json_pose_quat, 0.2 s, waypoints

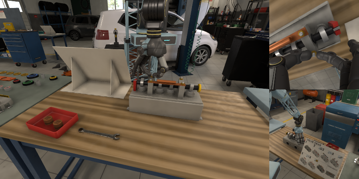R 658 -122 156, 0 2 -100, -80 -60 -1, 10, tips 0 -18 158, 30 96 176, 0 15 160, -30 96 176. Base. Camera 1221 -312 394, -87 16 -47, 18 98 0
{"arm": {"position": [0.658, -0.122, 0.156], "rotation": [0.008, -0.895, 0.445, 0.006], "gripper": 0.010, "thumb": [0.000, -0.018, 0.158], "index": [0.030, 0.096, 0.176], "middle": [0.000, 0.015, 0.160], "ring": [-0.030, 0.096, 0.176]}, "base": [0.000, 0.000, 0.000]}

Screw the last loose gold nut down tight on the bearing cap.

{"arm": {"position": [0.659, -0.122, 0.157], "rotation": [0.007, -0.963, 0.271, 0.008], "gripper": 0.014, "thumb": [0.000, -0.020, 0.158], "index": [0.030, 0.101, 0.173], "middle": [0.000, 0.017, 0.160], "ring": [-0.030, 0.101, 0.173]}}
